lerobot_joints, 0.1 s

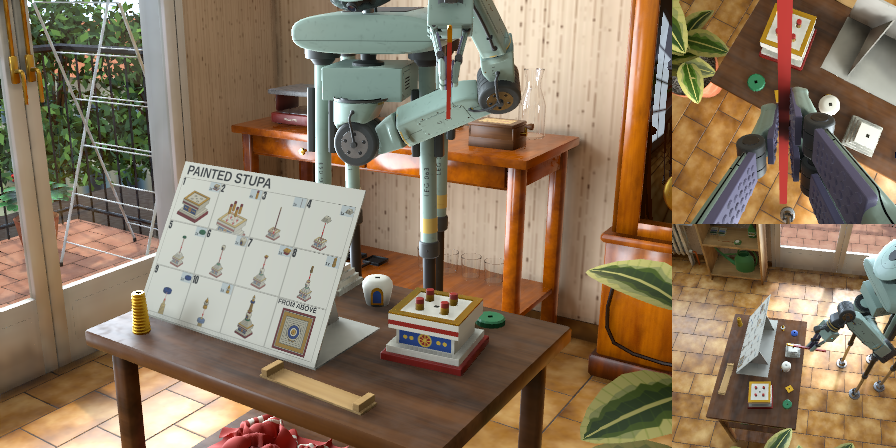R joints -87 109 40 91 79 108 -25, 621 273 422, 52 8 -85, 15 -99 0, 7. Torso joints 579. Base. Camera 2133 510 606, -92 -28 -29, -29 96 -2
{"j1.pos": -86.9, "j2.pos": 108.9, "j3.pos": 39.6, "j4.pos": 91.4, "j5.pos": 79.2, "j6.pos": 108.2, "j7.pos": -24.7, "grip.pos": 6, "t1.pos": 578.8, "forward.pos": 0.0, "left.pos": 0.0, "turn_left.pos": 0.0}

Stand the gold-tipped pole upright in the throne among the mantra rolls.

{"j1.pos": -86.9, "j2.pos": 108.9, "j3.pos": 39.6, "j4.pos": 91.4, "j5.pos": 79.2, "j6.pos": 108.2, "j7.pos": -24.7, "grip.pos": 0, "t1.pos": 578.8, "forward.pos": -9.7, "left.pos": 33.1, "turn_left.pos": -2.1}
